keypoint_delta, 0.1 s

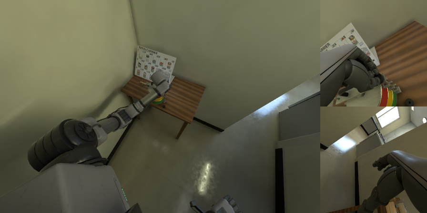R 318 727 -172, 44 88 -19, 78 -27 56, 96, tips 15 -12 123, 26 105 124, 5 106 125, -16 106 122, -40 102 103. L 40 669 557, 1 100 -1, -35 -1 -94, 6, tips 15 -36 124, 21 -58 125, 5 -57 125, -11 -40 66, -27 -38 59. Base. Head 55 60. Camera 883, 0 87 50, 100 0 0

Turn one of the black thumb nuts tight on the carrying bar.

R500500500500500501500500501t500500500 L502499500513500501487500504t500500500i500500500m500500500r500500500l500500500 B500500500
